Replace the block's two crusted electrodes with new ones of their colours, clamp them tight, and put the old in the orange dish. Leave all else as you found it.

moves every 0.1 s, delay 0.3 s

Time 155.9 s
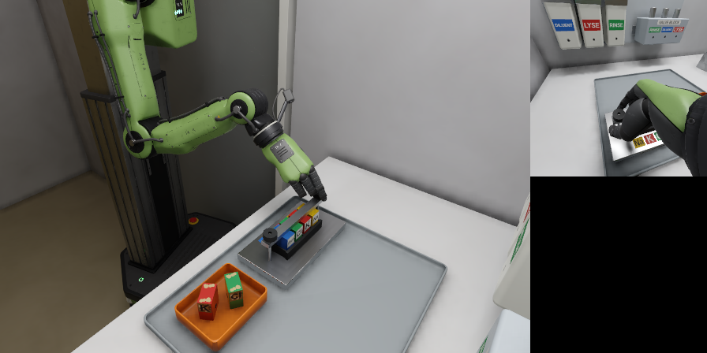C534 R528613402549586517533500406019t516527624i515578627m506543574r490541566e432603438

R515500489500500501500i501490499
R518500494500500498500
R512500499i500498500
R505500501500500499500
Ri500499499
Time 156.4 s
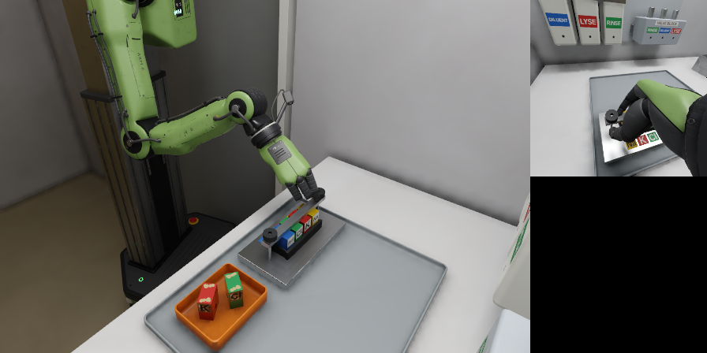C534 R527613399546587516533500405015t515525624i515566625m506543574r490541566e431602436

Ri500499500
R500499500499498502500t500498501i500501500
R502499501495492510500i500502500
R504498501491483518500i500503500
R506498502486473524500i500503500
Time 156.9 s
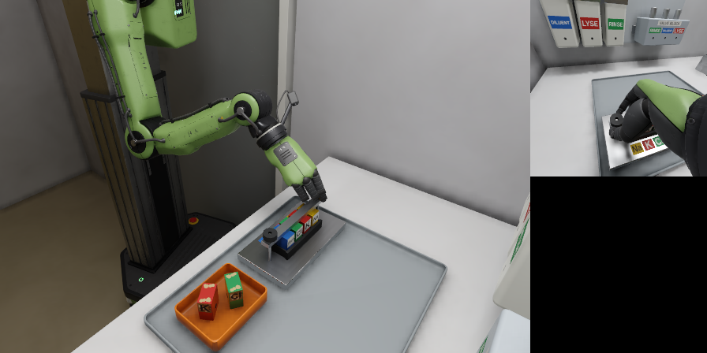C534 R530613399547587516533500406016t515524624i515566625m506543574r490541566e434602436

R506499502482465526500
R505499503479460524500
R503500504478458520500i500501500
R501500505475457515500
R501501505473457511500
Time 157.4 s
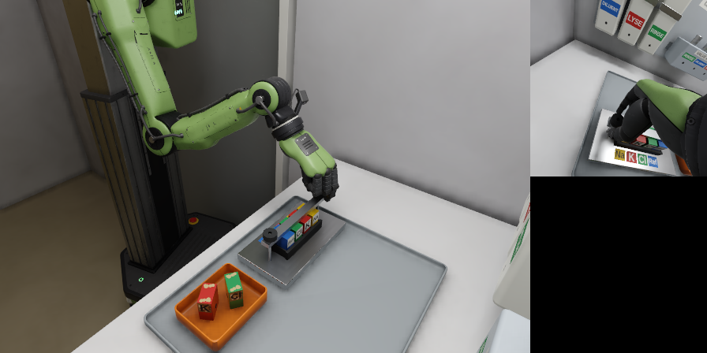C534 R530613399509599506570498428019t514522625i515570625m506543574r490541566e445598435

R499502506470459507500
R498502506469462504500
R497503506471470501500
R497502504477478499500
R499501502487489499500
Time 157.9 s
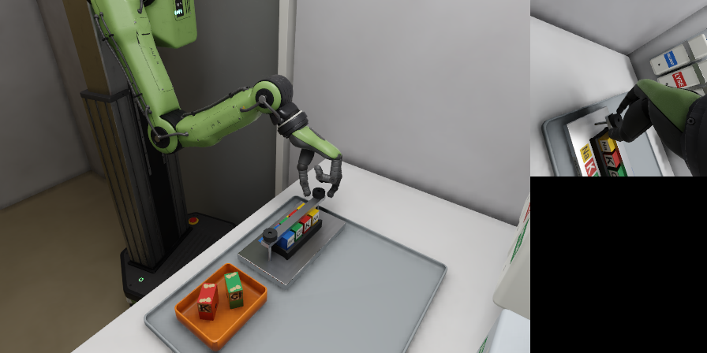C534 R530613400502589454600498501020t514522625i515571625m506543574r490541566e444601442

R500500500495496500500
hold
R500501500
Rt501507499i500497500
Ri500491500
